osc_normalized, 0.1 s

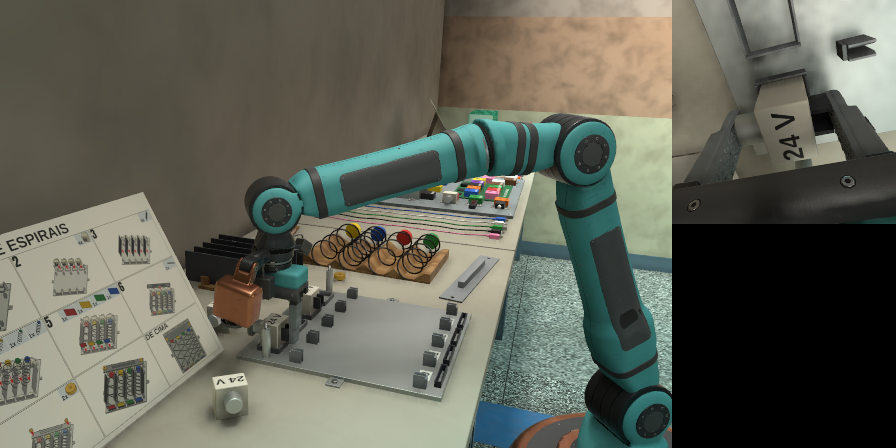R 772 297 884, 0 0 -100, -98 21 0, 68. Base. Camera 543 1214 1348, 13 -95 -27, -99 -14 2

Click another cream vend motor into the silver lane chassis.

[-0.004, -0.001, 0.004, 0.000, 0.000, 0.000, -0.41, 0.000, 0.000, 0.000]
